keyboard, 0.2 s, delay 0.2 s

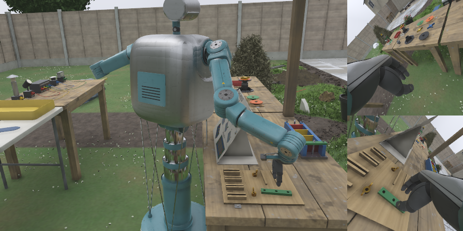R 371 592 932, 1 100 0, 20 0 98, 34, tips 14 23 124, 21 71 125, 4 72 125. L -198 387 1937, -1 100 0, -63 -1 -78, 24, tips 15 -27 124, 21 -66 125, 4 -66 125. Base. Camera 655, -1 32 95, 100 4 0

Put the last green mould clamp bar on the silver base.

-
